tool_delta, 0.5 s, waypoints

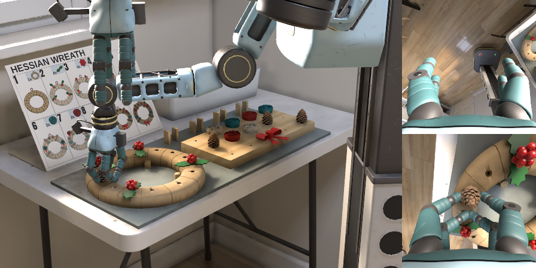R -232 693 1451, -1 100 2, 44 -1 90, 25, tips 19 -18 129, 19 24 131, -19 4 126, -19 -5 126. L -134 311 984, 0 100 0, -5 0 100, 112, tips 19 66 131, 19 -66 131, -19 -66 131, -19 66 131. Base. Camera 754, 0 37 93, 100 1 0

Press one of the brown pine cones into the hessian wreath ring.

R501501494500498500509t500495500i500505500m500505501r500495501 L503501501500500500500 B500500500
